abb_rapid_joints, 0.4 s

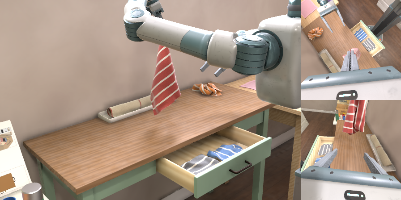R joints 80 61 -91 103 129 -43 -61, 612 -193 1107, 15 81 -57, 98 -18 0, 109. L joints 99 21 -70 69 112 -105 -63, 654 63 1327, -19 -33 -93, -86 51 0, 2. Torso joints 839. Base. Camera -589 1182 1622, 73 -59 -34, -64 -77 -4
T_ROB_R: MoveAbsJ [79.8,61.3,-90.8,103.1,129.3,-42.9,-61.0], vmax, fine, tool0;
T_ROB_R: g_MoveTo 109.1;
T_ROB_L: MoveAbsJ [99.2,20.8,-70.3,69.3,111.7,-105.3,-63.2], vmax, fine, tool0;
T_ROB_L: g_MoveTo 2.2;
Set_torso [838.5];
Set_base [0.0,0.0,0.0];

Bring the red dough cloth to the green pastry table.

T_ROB_R: MoveAbsJ [79.4,61.1,-90.6,102.9,129.7,-42.9,-61.6], vmax, fine, tool0;
T_ROB_L: MoveAbsJ [99.2,20.5,-70.3,68.7,111.7,-105.8,-64.4], vmax, fine, tool0;
T_ROB_L: g_MoveTo 0.5;
Set_base [-0.1,0.0,0.0];
